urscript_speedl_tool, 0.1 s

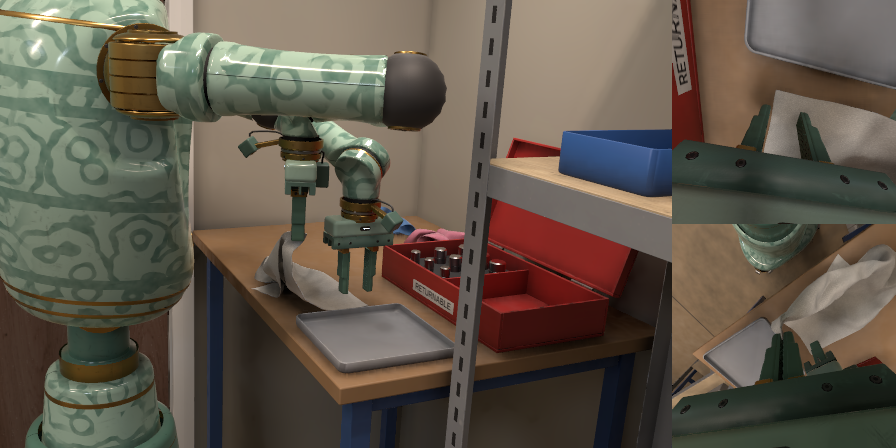R -47 308 1131, 0 100 0, -6 0 100, 2. L 53 415 1195, 0 100 0, -92 0 -40, 34. Base. Camera 449, 1 25 97, 100 -5 0

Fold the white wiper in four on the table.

speedl(in_tool([0.000, 0.000, 0.000, 0.00, 0.00, 0.00]), a=5) # right
rq_move(255) # right
speedl(in_tool([0.020, 0.009, 0.020, 0.00, 0.00, 0.00]), a=5) # left
rq_move(175) # left
set_base([0.000, 0.000, 0.00])
